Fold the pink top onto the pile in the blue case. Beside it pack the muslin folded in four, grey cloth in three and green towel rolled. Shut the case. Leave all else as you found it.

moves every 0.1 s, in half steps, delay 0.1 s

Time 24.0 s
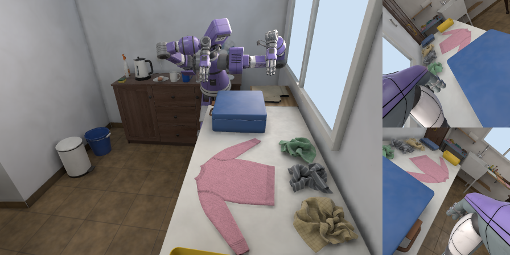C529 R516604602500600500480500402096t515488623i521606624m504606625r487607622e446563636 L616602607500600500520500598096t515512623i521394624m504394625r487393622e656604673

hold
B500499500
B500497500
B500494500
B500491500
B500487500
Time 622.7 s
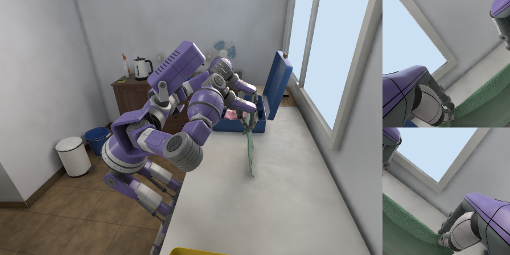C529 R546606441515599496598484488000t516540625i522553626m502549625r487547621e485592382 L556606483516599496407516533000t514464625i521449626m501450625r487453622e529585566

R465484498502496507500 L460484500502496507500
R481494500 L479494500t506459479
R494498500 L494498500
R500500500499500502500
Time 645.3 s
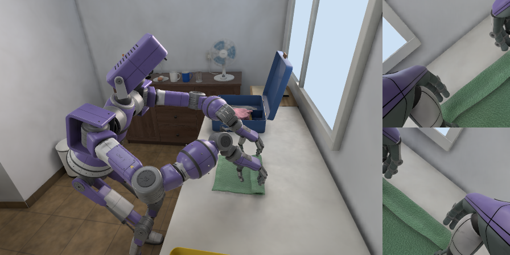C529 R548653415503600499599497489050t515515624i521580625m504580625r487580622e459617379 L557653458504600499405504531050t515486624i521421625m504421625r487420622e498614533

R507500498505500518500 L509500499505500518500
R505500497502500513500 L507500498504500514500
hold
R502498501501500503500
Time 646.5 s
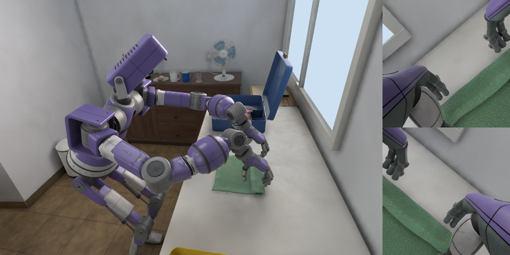C529 R552655416493600501599507492060t515509624i521584625m504584625r487585622e464616385 L561655457493600501406493533060t515491624i521416625m503416625r487415622e499613527

R515520505499494496500 L512522495499506497500
R510522503499494496500 L509524499499504497500e500504500
R506526502 L504526499
R502526501499500502500 L503524499500502500500
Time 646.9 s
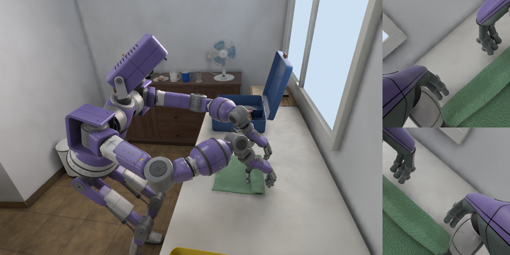C529 R556660417496600501600504496061t515509624i521584625m504584625r487585622e465618387 L564660455495600501407495537060t515491624i521415625m504416625r487415622e499615525

R500522500 L500522500
R500516500 L500516500499500502500
R501510498 L500508500
hold
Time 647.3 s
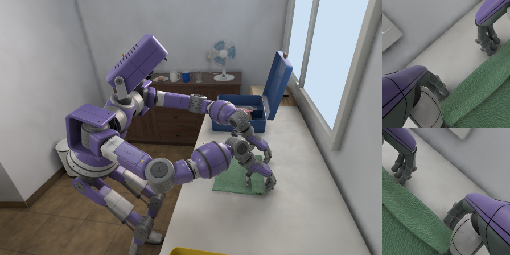C529 R556664417495600500600505496061t515509624i521584625m504584625r487585622e465620388 L564664455494600501408494538060t515491624i521415625m504416625r487415622e499616525

hold
hold
R497498501501498503500t500507500i500494500m500494500r500495500 L497502501502500501500t500493500i500505500m500506500r500505500
R495498503503498503500t500512500i500488500m500489500r500489500 L495502503t500488500i500511500m500511500r500511500
R495498503t500512500i500488500m500488500r500488500 L496500501501500503500t500488500i500512500m500512500r500512500
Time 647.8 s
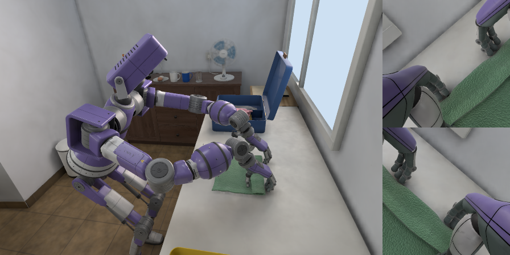C529 R556664417494600501600506496058t515510625i521583625m504583625r487584622e465620388 L564664455494600501408494538058t515490624i521416625m504417625r487416622e499616525

R493500502501500503500t500511500i500488500m500488500r500488500 L495500503t500489500i500512500m500512500r500512500
R493500502t500510500i500488500m500488500r500487500 L494498500t500490500i500513500m500512500r500512500
R494500500t500509500i500495500m500495500r500494500 L493500502499500502500t500491500i500506500m500505500r500506500
R496500501499500502500t500504500i500496500m500496500r500495500 L496500501501500503500t500496500i500505500m500504500r500505500
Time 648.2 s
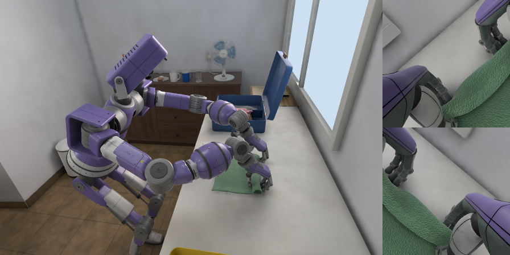C529 R554664418493600502600508497024t515526625i521565625m504565625r487566622e464620388 L562664456493600502408493538024t515474625i521434626m504435626r487434622e499616525

R496500501i500499500m500499500r500496500e501492498 L495502503501500503500r500504500
R495500503501500503500t501513496i500491498m500495498r500493500 L496500501501500503500t501488496i499510497m501506498r500508500
R494500500501500503500t503525491i500485495m500491497r500494499 L495500503t502476491i499516495m501509497r500507500
R496502501501500504500t502523491i500486495 L496500501501500504500t502479493i499513496
